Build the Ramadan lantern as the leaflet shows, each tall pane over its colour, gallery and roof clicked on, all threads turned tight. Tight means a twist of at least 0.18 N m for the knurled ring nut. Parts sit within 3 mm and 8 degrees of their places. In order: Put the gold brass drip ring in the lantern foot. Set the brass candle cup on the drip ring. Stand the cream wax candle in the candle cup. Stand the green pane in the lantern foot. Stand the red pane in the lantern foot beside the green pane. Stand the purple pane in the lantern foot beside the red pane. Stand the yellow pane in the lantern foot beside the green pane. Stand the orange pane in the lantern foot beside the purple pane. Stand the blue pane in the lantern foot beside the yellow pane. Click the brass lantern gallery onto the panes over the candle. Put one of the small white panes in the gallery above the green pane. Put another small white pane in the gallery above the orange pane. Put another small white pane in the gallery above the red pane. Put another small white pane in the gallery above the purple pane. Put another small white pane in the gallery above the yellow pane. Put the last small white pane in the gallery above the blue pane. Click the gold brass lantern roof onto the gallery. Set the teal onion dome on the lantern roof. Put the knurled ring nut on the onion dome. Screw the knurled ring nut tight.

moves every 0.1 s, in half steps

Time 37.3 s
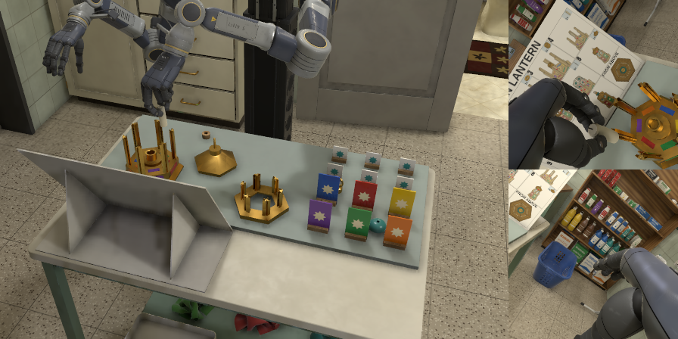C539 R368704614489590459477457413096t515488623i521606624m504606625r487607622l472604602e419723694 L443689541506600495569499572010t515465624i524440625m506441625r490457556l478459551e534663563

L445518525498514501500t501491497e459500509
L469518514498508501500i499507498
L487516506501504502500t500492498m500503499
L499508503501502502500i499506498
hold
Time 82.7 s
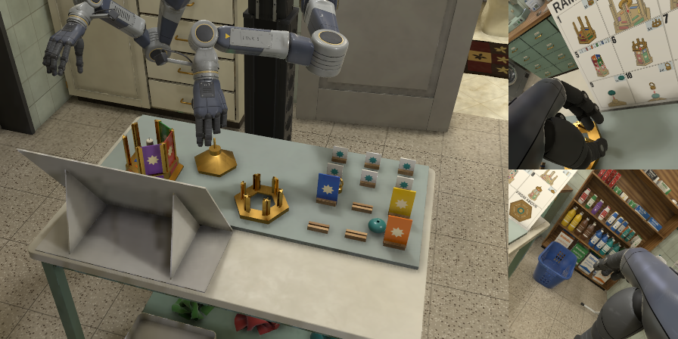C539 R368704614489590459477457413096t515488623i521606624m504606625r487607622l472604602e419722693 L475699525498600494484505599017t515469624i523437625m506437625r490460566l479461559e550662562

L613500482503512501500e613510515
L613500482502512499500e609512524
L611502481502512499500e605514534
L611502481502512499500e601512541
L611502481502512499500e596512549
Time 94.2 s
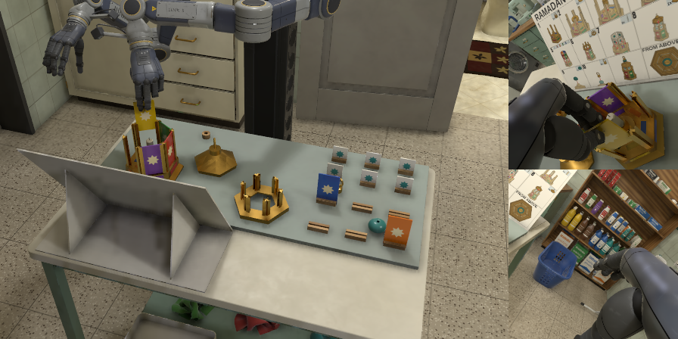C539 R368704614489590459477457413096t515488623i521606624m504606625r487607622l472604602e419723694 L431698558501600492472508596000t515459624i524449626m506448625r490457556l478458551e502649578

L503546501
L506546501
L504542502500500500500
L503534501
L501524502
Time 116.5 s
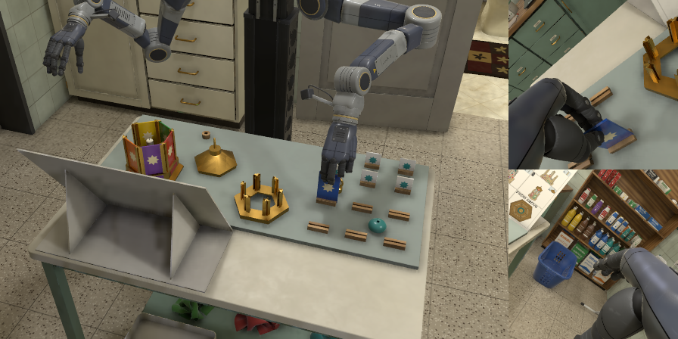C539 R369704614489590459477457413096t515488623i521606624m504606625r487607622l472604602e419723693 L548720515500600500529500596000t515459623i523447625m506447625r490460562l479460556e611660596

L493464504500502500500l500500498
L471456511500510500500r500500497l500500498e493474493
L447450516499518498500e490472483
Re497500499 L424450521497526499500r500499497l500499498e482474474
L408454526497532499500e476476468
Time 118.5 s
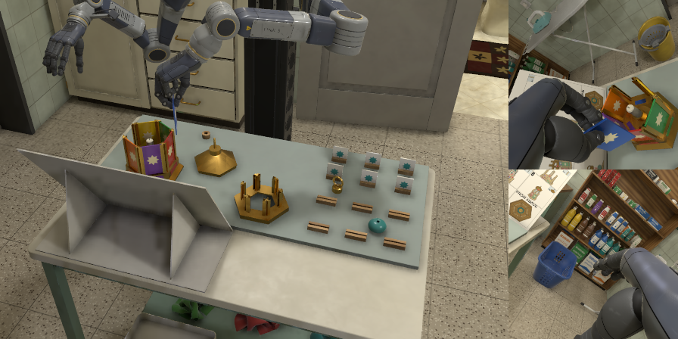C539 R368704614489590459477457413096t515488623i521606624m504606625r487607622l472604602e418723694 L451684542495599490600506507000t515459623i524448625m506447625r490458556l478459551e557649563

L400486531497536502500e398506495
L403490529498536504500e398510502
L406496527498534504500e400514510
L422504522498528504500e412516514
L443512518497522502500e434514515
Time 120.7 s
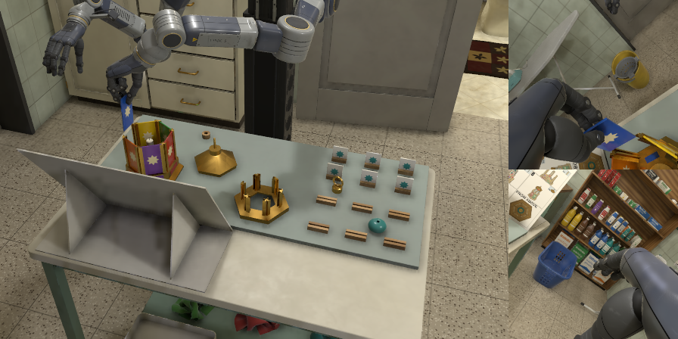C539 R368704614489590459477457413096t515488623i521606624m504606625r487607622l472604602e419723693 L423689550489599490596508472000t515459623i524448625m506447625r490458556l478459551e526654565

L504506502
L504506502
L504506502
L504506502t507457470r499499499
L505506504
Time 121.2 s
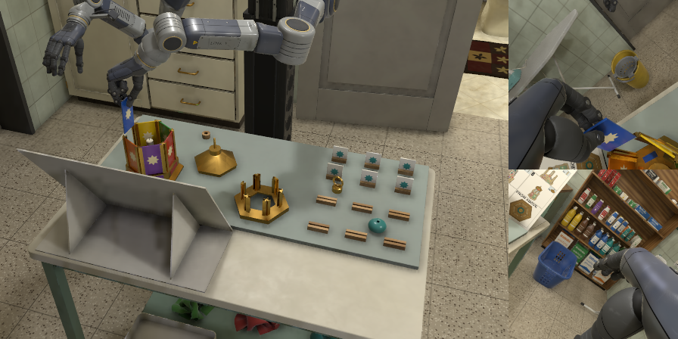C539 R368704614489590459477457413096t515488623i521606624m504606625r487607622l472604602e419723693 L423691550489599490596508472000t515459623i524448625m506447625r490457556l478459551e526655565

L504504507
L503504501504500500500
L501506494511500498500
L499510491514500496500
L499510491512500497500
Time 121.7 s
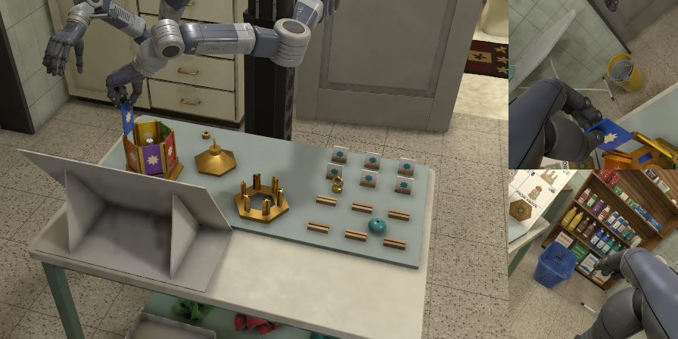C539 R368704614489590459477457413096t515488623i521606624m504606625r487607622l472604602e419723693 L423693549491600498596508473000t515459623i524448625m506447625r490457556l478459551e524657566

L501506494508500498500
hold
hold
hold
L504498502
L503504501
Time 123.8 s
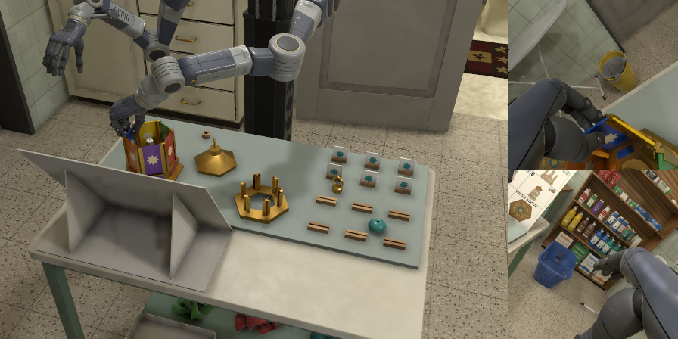C539 R368704614489590459477457413096t515488623i521606624m504606625r487607622l472604602e418723694 L422713548492600501596508473000t515461624i525446626m506446626r490457556l478459551e522668567

Lt500503499i500497499m500497499
Lt500508500i500492500m500492500r500501502l500501501
Lt500509501i499491500m500491500r501503503l501502505
Li499494500r500502506l500501504
Lt500503501m500498500r500501504l501502504
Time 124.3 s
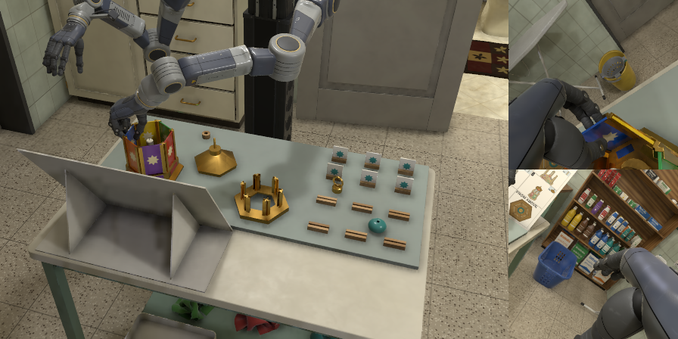C539 R368704614489590459477457413096t515488623i521606624m504606625r487607622l472604602e418723694 L422713548492600501596508473018t515470624i524436625m506436625r490460559l478460554e522668567

L503492501l501501504
L503482501r500500502l501500504
L504468502r500500502
L504460502r500500502l500500502
L503466501r500500502
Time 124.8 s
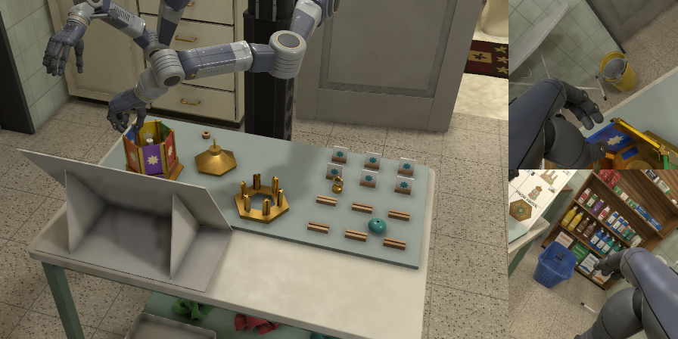C539 R368704614489590459477457413096t515488623i521606624m504606625r487607622l472604602e418723694 L422707548492600501596508473019t515471624i524436625m506436625r490460564l479461559e522665567

L503476501r500500502
Lr500500502
hold
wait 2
L502498503
Lt500502500i500497501m500499500
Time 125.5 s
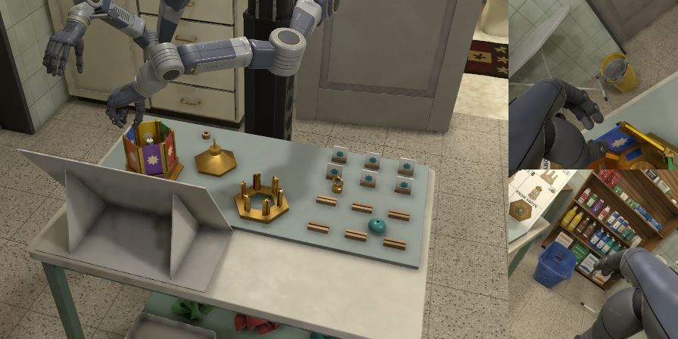C539 R368704614489590459477457413096t515488623i521606624m504606625r487607622l472604602e418723694 L422705548492600501596508473019t515471624i524436625m506436625r490460566l479461560e521664567

Lt500511502i500486503m500492502r500500504l501500501
Lt500526502i499472502m500478503r499497529l501502516
Lt500535499i498469499m499471502r497469552l499488540
Lt500530496i498473496m498472499r497439548l493455545
Lm498478497r499439524l492435523
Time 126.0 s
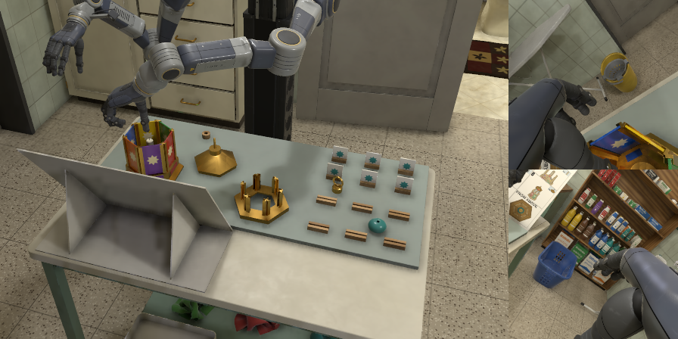C539 R368704614489590459477457413096t515488623i521606624m504606625r487607622l472604602e418723694 L422705548492600501596508473086t515505625i522401626m505406627r487431619l477448602e521664567

Lr500465503l495452503
Lr500486498l499476493
Lr500495499
L504498500t500492502i499506501m500504500r500502499l500499500
L511492498t500482502i499516501m500513500r500512500l500506504
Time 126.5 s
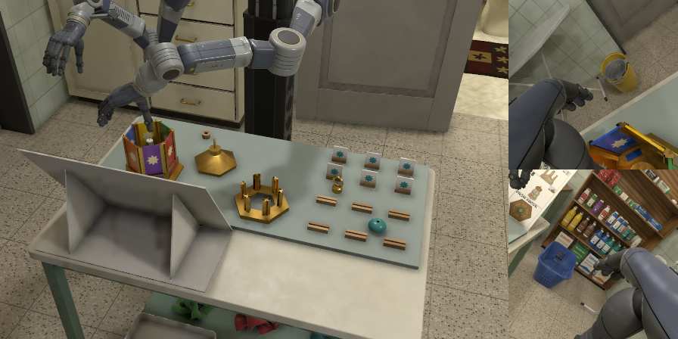C539 R368704614489590459477457413096t515488623i521606624m504606625r487607622l472604602e418723694 L422704548492600501596508473096t515511623i521396625m504395625r487394622l472397603e521664567

L521484492500496500500i500515501m500513500
L542480481500492500500t500488500i500512500m500512500r500511500l500507503e539488488
L567480471499488498500t500489500i500512500m500512500r500511500l500507503e562486483
L586486461501484497500t500488500i500512500m500512500r500511500l500508503e574494483
L596492457501482497500t500495500i500505500m500512500r500511500l501510502e580496486
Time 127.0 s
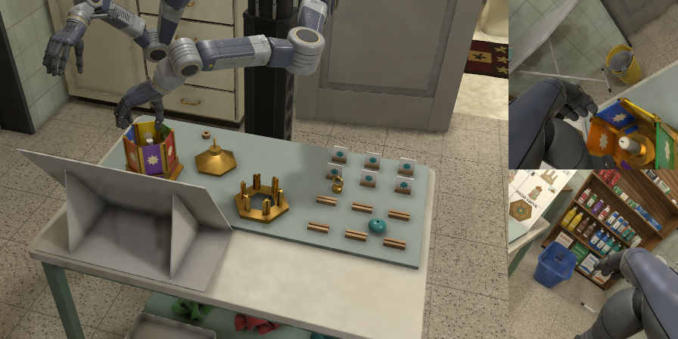C539 R368704614489590459477457413096t515488623i521606624m504606625r487607622l472604602e419723693 L436700541493600500598506482054t515487625i521419625m504416625r487414622l472409609e535661563

L597496455501482497500t500497500i500504500m500505500r500505500l501512501
L597498455501482497500t500498500m500504500r500505500l500504500
L597502455501480497500r500504500l500503499
L598508454500480496500t501493499i500505500m500503500l500502499e569502505
L597512455500482496500t500499500i500501500m500501500l500501500e564500508
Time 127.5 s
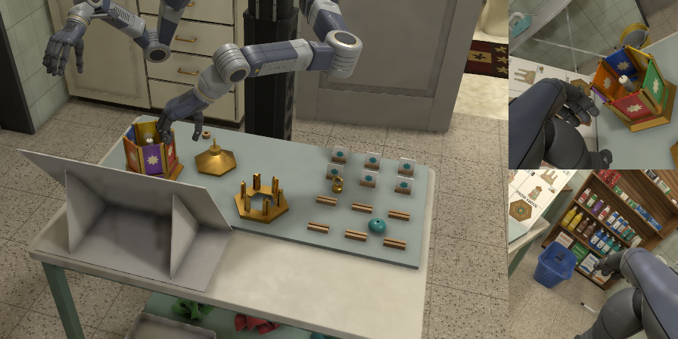C539 R368704614489590459477457413096t515488623i521606624m504606625r487607622l472604602e419723694 L462701528496600499600504500043t515482624i521424625m504423625r487423622l473420609e557662562

L597514455501482497500l500501500e561506512
L595520456501482497500e555512513
L593528457501482497500t500501500l500501500e548514513
L586536461501484497500e545516517
L577542464501486497500e536520516
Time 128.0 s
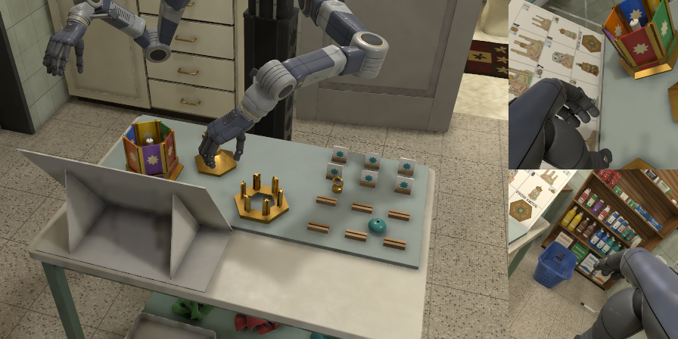C539 R368704614489590459477457413096t515488623i521606624m504606625r487607622l472604602e419723693 L487708515499600499599501517043t515483625i521424625m504424625r487423622l473421609e572665566

L557548474501490497500e521524511
L534548483502492499500e510524508
L516538492500496500500
L506524499
L502512503
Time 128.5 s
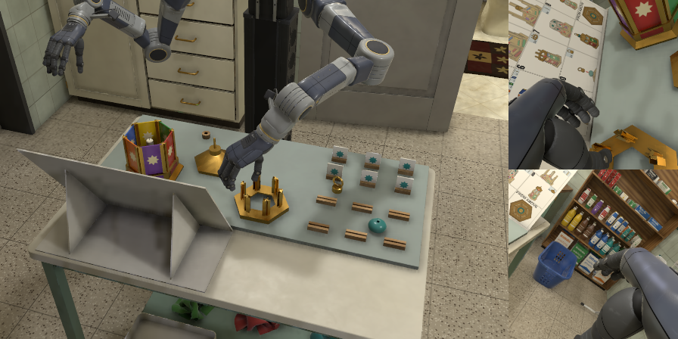C539 R368704614489590459477457413096t515488623i521606624m504606625r487607622l472604602e419723693 L495719510499600500597500523043t515483625i521424625m504424625r487423622l473421609e576671568

hold
hold
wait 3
L498498501
hold
hold
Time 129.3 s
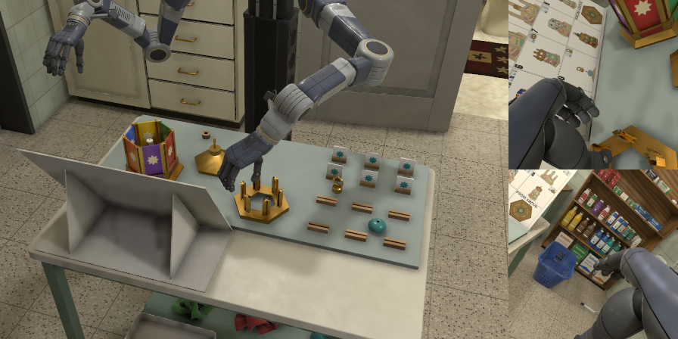C539 R368704614489590459477457413096t515488623i521606624m504606625r487607622l472604602e419723693 L495719511500600500597500523043t515483625i521424625m504424625r487423622l473421609e576671568

hold
L502514503
L503532501499500498500
L503552501
L501564502e491532505
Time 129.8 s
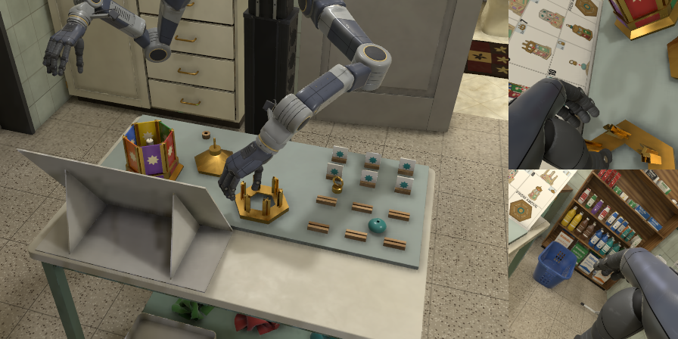C539 R368704614489590459477457413096t515488623i521606624m504606625r487607622l472604602e419723693 L495728510500600500597500523043t515483625i521424625m504424625r487423622l473421609e575675569

L501560502e491528505
L501548502t500495500i500504500m500504500r500505500l500504500e493520504
L502532503t500488500i500512500m500512500r500513500l500512500
L501518502t500488500i500512500m500512500r500513500l500512500
L501508502r500506499
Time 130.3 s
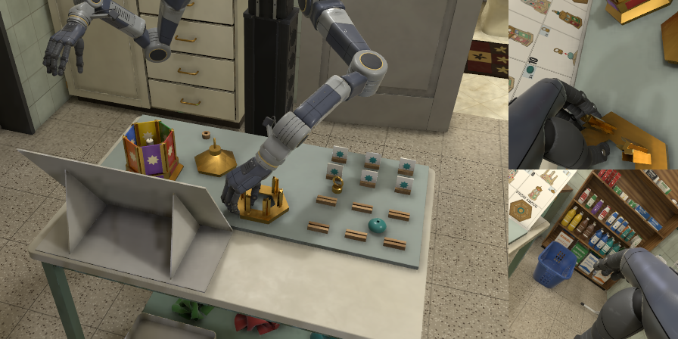C539 R368704614489590459477457413096t515488623i521606624m504606625r487607622l472604602e419723693 L495738510500600500597500523026t515475625i521434626m504434626r487434622l472433609e574680570

Lt501486496i500506498m500501499r500503499
L504504502t504466486i499515494m500505497r500505498
Lt507451472i499524489m501511494r501507498
Li499526489m501512495
Lt507452472i499529488m501515494r501508497l500503500
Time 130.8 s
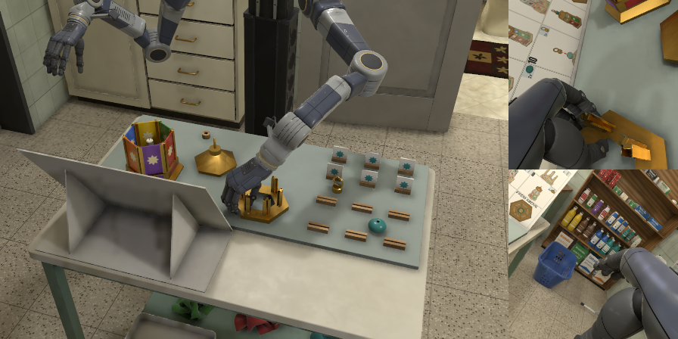C539 R369704614489590459477457413096t515488623i521606624m504606625r487607622l472604602e419723693 L495738510500600499597500523023t516471624i520433625m505433625r488433622l472434609e574680570

Lt506453473
L501496502
L500488504r500507498
L500474504t505453474i493527489m499514495
L498458504t505455475m499513495
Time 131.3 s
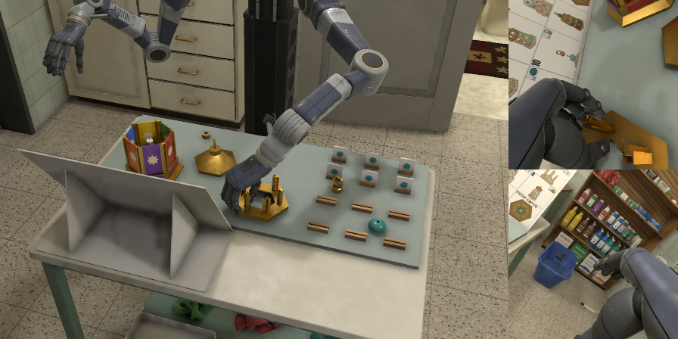C539 R368704614489590459477457413096t515488623i521606624m504606625r487607622l472604602e419723693 L495735511500600500597500523023t517472624i529435625m504434625r487434622l472437609e574679570

L484438508500496500500t504456477i492525490m500513496r501507498
L469420514501492502500t504458478m501513495r501506498e500456488
L450414522499488503500t504459480i492524491r501505499e493450485
L435420528498486501500t505461481i496524491m500513495r500503499e480448482
L424428533498484501500t504462482m500512495e471454483
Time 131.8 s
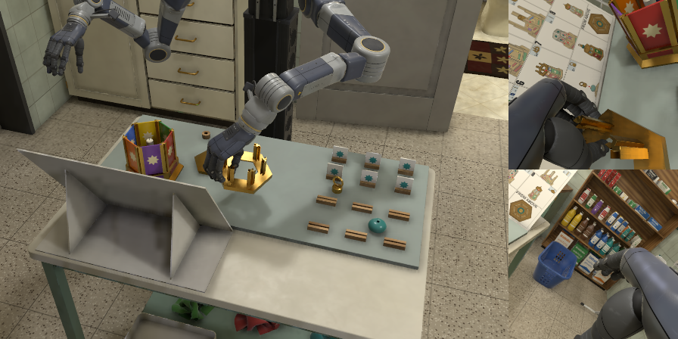C539 R368703614489590459477457413096t515488623i521606624m504606625r487607622l472604602e419723693 L483715516499600499595501532023t516471624i522433625m504433625r488437621l472437609e573668567

L418436534499482503500i499524491r500502500e461456482
L412444536499480503500e452456483
L410450537499478503500e442452482
L409458539499478503500t504461481i497525490m501513495r500503499e435454486
L406462539498478504500e428456490
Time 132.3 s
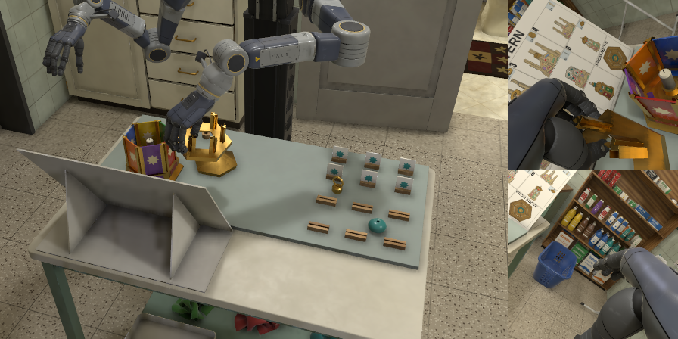C539 R368704614489590459477457413096t515488623i521606624m504606625r487607622l472604602e419723693 L458701525497600498586504550023t516471624i519433625m503433625r488438621l472437609e559656563

L403468541498478504500
L403474541498478504500t504459480
L406484539498478504500t503458479i503526490r500501500e409476504
L413494537498478504500e408482510
L429506530498482501500e421494513
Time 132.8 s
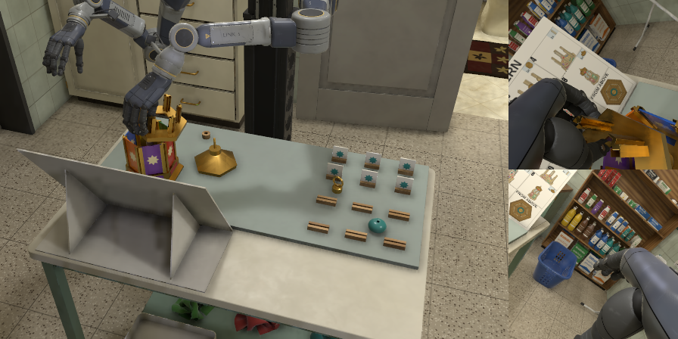C539 R368704614489590459477457413096t515488623i521606624m504606625r487607622l472604602e419723693 L432698536494600495575508566023t517471624i522433625m504434625r487438621l472437609e536648563

L448518523498488501500e439506512
L473520514498492501500t502459480
L494518506
L503508501
Lt502460480
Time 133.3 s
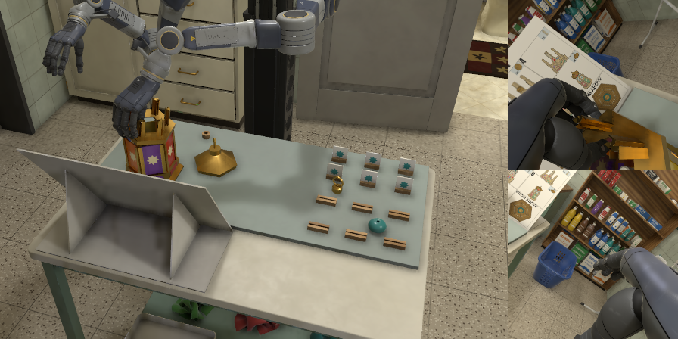C539 R368704614489590459477457413096t515488623i521606624m504606625r487607622l472604602e419723694 L426702538494600493571509570023t516471624i523433625m504433625r487437621l472437609e528650565

hold
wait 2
L504498502
hold
L506498501
hold
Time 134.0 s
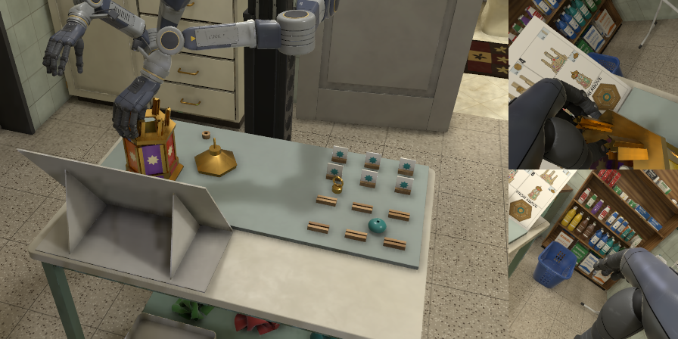C539 R368704614489590459477457413096t515488623i521606624m504606625r487607622l472604602e419723694 L427702538494600493571509570023t516471624i523433625m504433625r487437621l472437609e528650565

hold
hold
L502500503499500498500
L502500503494502494500
L500500504489502490500t502461481m501513494r501503500
L500500504487502490500
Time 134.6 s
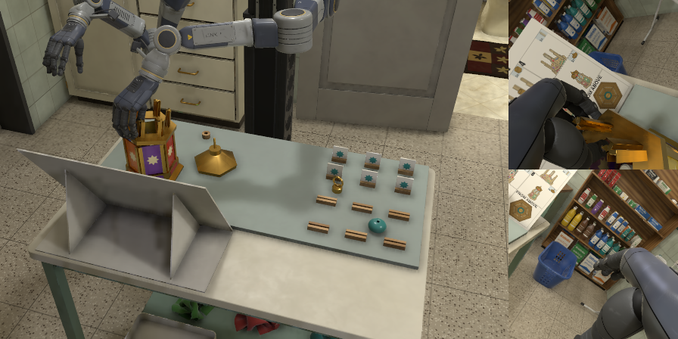C539 R368704614489590459477457413096t515488623i521606624m504606625r487607622l472604602e419723694 L426703538499599488572509568023t515471624i523433625m505433625r488436622l472437609e526649566

L500500504488502491500
L502498503490502492500t503459480i497526490m500514494r500505499
L502500503493502493500
hold
L504502502499500498500t503458479r501505498
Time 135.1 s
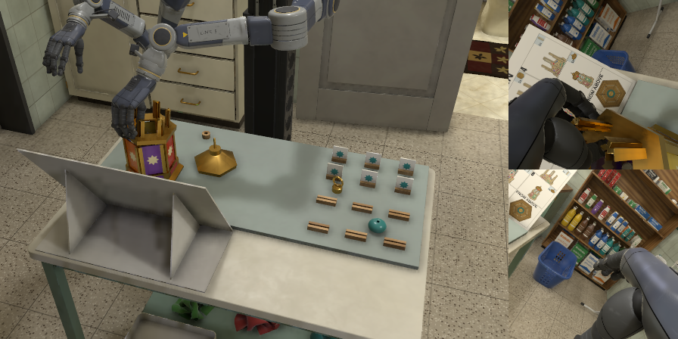C539 R368704614489590459477457413096t515488623i521606624m504606625r487607622l472604602e419723694 L426703538504598481574510567023t515471624i520433625m505433625r487437622l472437609e523648567

L504506502
L504506502
L501502502
L499500498
L498502497
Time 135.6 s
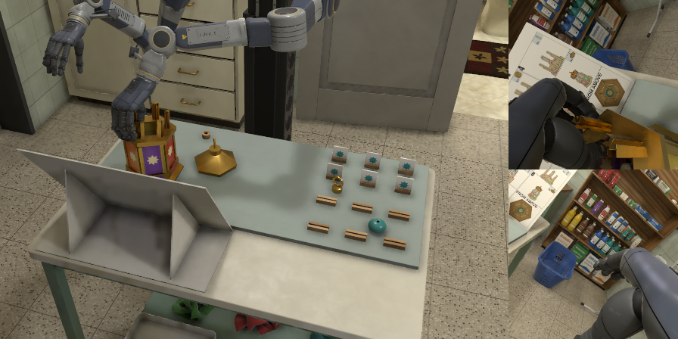C539 R368704614489590459477457413096t515488623i521606624m504606625r487607622l472604602e419723694 L426705538505598481574509567023t515471624i519433625m505433625r488437622l472437609e522649567

L498504497502500499500
L499506498504500495500
L500506500506500494500
L501506502506500494500
L503506501504500495500e489498505
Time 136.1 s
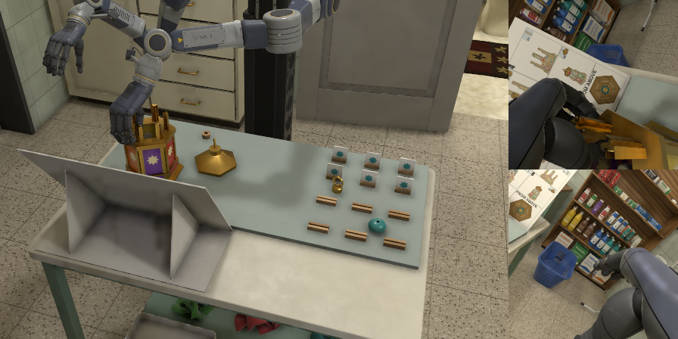C539 R368704614489590459477457413096t515488623i521606624m504606625r487607622l472604602e419723694 L425707538509598485574503567023t515471624i519433625m505433625r488437622l472437609e520650568

L503506501505500497500t501467486i500520493m500511496r500503499
Lt500488497i500507498m500504499r500501500
Lt500501500i500499500m500499500r500499500l500499500
Lt500502500i500498500m500498500r500497500l500497500
Lt500503500i500497500m500497500r500496500l500496500
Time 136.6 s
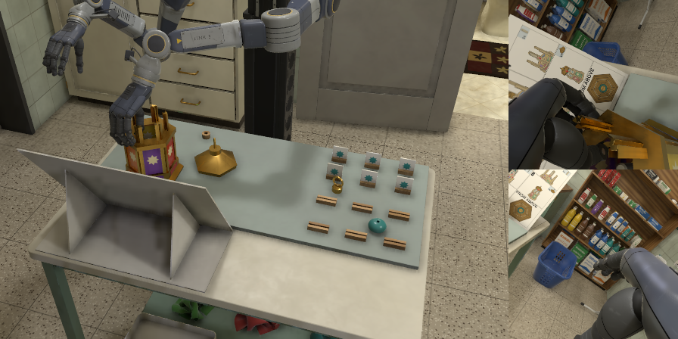C539 R368704614489590459477457413096t515488623i521606624m504606625r487607622l472604602e419723693 L426708538510598486574501567028t515474624i519430626m504431625r488436621l472435609e519650568

Lt500503500i500496500m500496500r500494501l500495500
Lt500510500i501492500m500491500r500487500l500488500
Lt500507500i501495500m500495500r500490500
Li501498500r500494500
hold
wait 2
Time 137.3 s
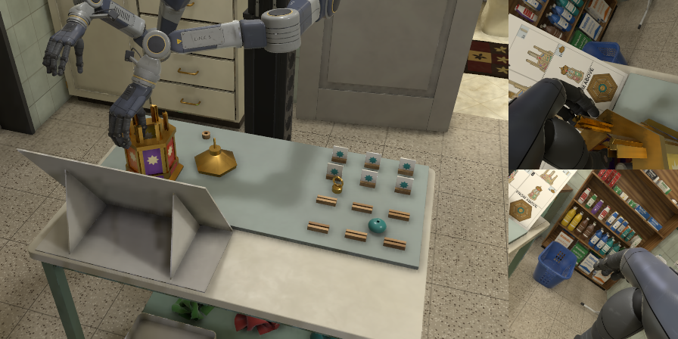C539 R368704614489590459477457413096t515488623i521606624m504606625r487607622l472604602e419723693 L426708538510599486574501567043t515482624i521424626m504424626r488424622l472422609e519650568

L503492501
L503484501
L504478502
L504476502t500503500i500497500m500497500r500497500l500496500
L506482506501500502500t500506500i500494500m500494500r500494500l500494500
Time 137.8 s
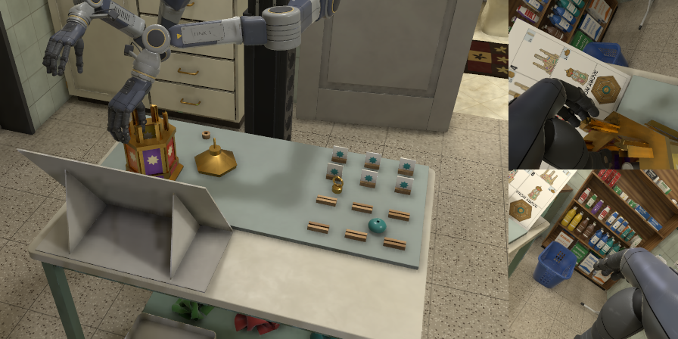C539 R368704614489590459477457413096t515488623i521606624m504606625r487607622l472604602e419723693 L426704538510599487574501567046t515484624i521423626m504423626r488422622l472420609e519648568

L512492509505500504500t500503500i500497500m500497500r500497500l500497500
L518498515509500506500t500509500i500491500m500491500r500491500l500491500
L522500517510500508500t500503500i500497500m500497500r500497500l500497500
L524500520511500510500t500510500i500490500m500490500r500490500l500492498
L525500522512500509500t500515500i500485500m500485500r500485500l501491497
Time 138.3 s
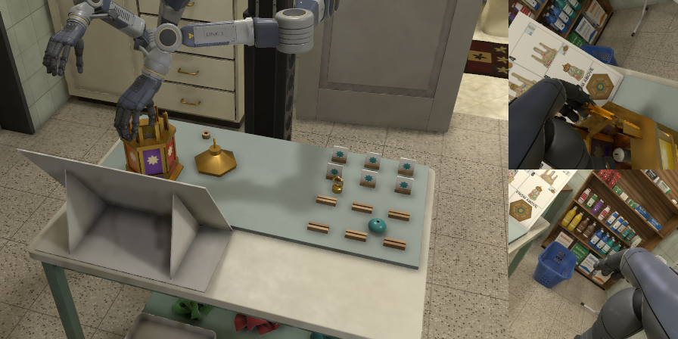C539 R368704614489590459477457413096t515488623i521606624m504606625r487607622l472604602e419723693 L430704542503600495574501567067t515494625i521411626m504412626r487411622l473413610e527649566

L523500521511500507500l500489496e535500492
L518500515509500506500
L510504508l499494497
L505510504
L505516504i500503500
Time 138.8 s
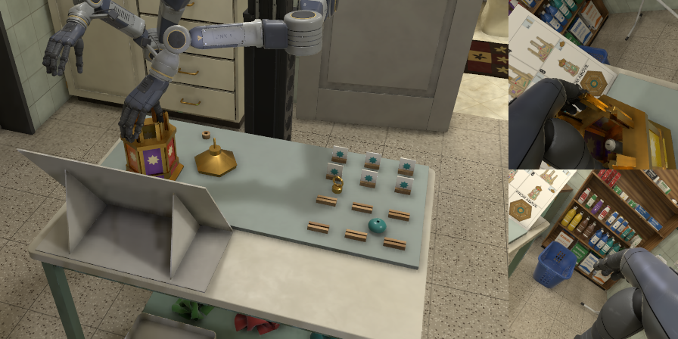C539 R368704614489590459477457413096t515488623i521606624m504606625r487607622l472604602e419723693 L432705545500600500574500567091t515506624i521398625m504401626r487400622l473404606e532649564

L505518504
L505520504i500504501
L505522504
L506526501
L506530501i501504501
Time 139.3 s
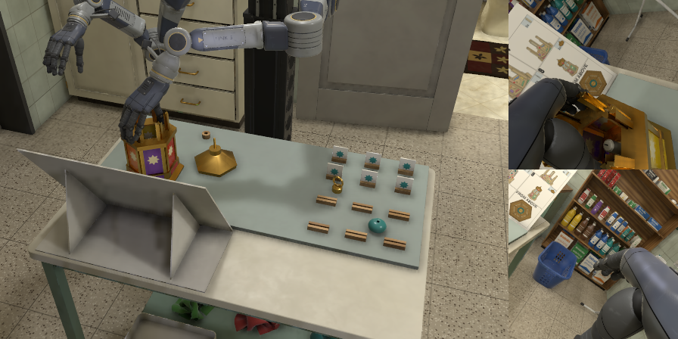C539 R368704614489590459477457413096t515488623i521606624m504606625r487607622l472604602e419723693 L432706544499600500574501567091t514507624i521399625m504401625r487400622l473404606e532651564

L507534503i501504501
L508534505i500504501
Lt501498501i500504501
hold
Lt501497501
Lm499498501
Lt502497501
L508526505
L509516504t502496500m500497501
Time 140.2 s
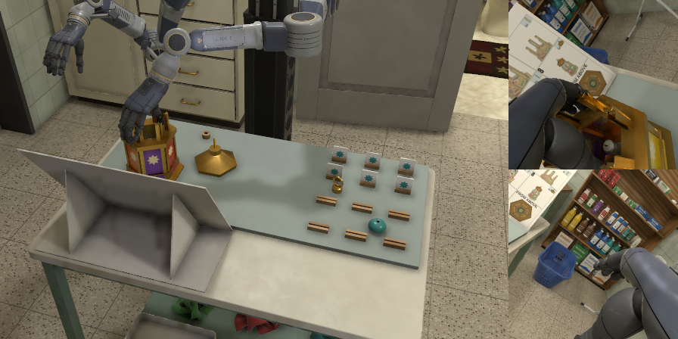C539 R368704614489590459477457413096t515488623i521606624m504606625r487607622l472604602e419723693 L432706544499600500574501567090t514507625i521401625m504401625r487400622l473404606e531651564

L508506505
L508496505t502497500
L507490503e503490501
L507484503t500501500e498486501
L505470504t499502500m500501500e501486502
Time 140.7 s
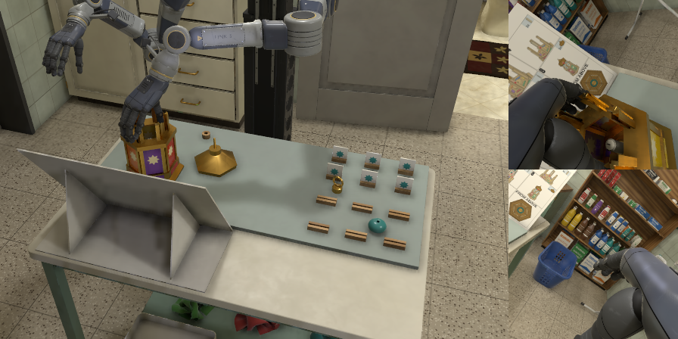C539 R368704614489590459477457413096t515488623i521606624m504606625r487607622l472604602e419723693 L433704544500600500574500567088t516504625i521402626m504399626r487400622l473403606e532649564

L505458504e499480503
L504450502t499501500i499502501
L501452502
L500464500i500499500
L503478501i500497499
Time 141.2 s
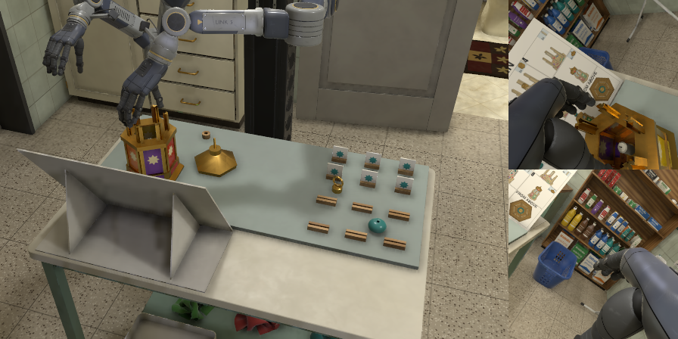C539 R368704614489590459477457413096t515488623i521606624m504606625r487607622l472604602e419723693 L433693545500600500574500567089t515506624i521404626m504400626r487400622l473403606e532644565

L503488501
hold
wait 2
Lt500501500i501499500r500502500
Lt500503500i502497500m501499500r500519498l500503501
Lt500505499i502495499m501496500r501548482l503533501
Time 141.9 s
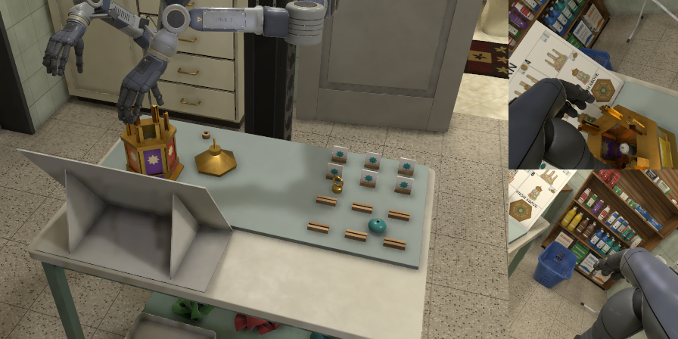C539 R368704614489590459477457413096t515488623i521606624m504606625r487607622l472604602e419723693 L433692545500600500574500567094t515508624i522398625m505399626r487414621l473407608e532644565

Lt500505499i502495499m502494500r502554458l506555481
Lr502534452l506548458
Lr501512468l502522457
hold
Lr500500497l500499490
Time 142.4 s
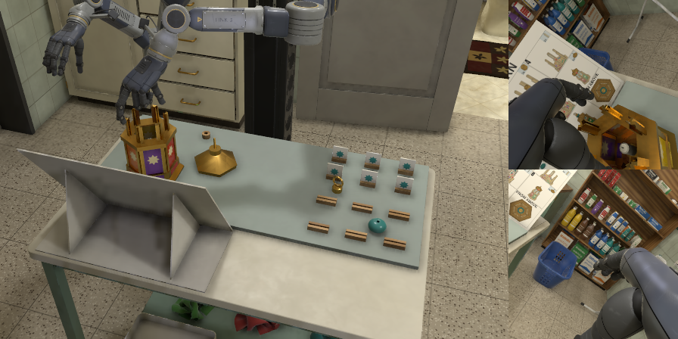C539 R368704614489590459477457413096t515488623i521606624m504606625r487607622l472604602e419723693 L433692545500600500574500567096t515512623i524394624m506394626r490460570l478462564e532644565

Lr501500498
L506494501t500489501i500509501m500506499r501500496l501499497
L514486501t500484501i500515501m500512499
L532482499501498502500t500486501i500514501m500511500r500500498l500500499
L560484498501494502500t500488500i500511500m500513500e553484495
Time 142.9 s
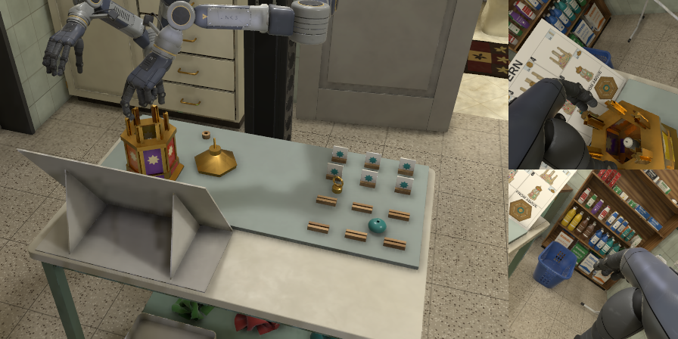C539 R368704614489590459477457413096t515488623i521606624m504606625r487607622l472604602e419723693 L437689544500600500573500568074t515496625i524409626m506406625r490460566l479461560e535643564

L587488496500490500500t500487500i500511500m500512500e575482496
L605496494500488500500t500487500i500510500m500512500e589488499
L609504494500488500500t500488500i500511500m500512500e596496504
L611508493500490500500t500490500i500512500m500512500e596498511
L611510493502490499500t500491500i500512500m500512500e598502517
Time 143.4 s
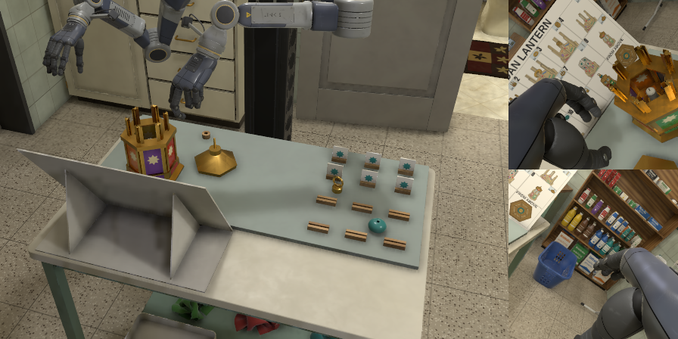C539 R368704614489590459477457413096t515488623i521606624m504606625r487607622l472604602e419723693 L465690542499600500566501575036t515478625i524428626m506426625r490460566l478461560e560640565

L609514494502488499500t500491500i500511500m500512500e595504524
L609516494500488500500t500497500i500506500m500505500
L609518494500488500500t500496500i500504500m500505500e593538532
L609518494502488499500t500497499i500503499m500502499e589546537
L609518494502490499500t501487497i499507498m500506498r500499498l501499498e583532547
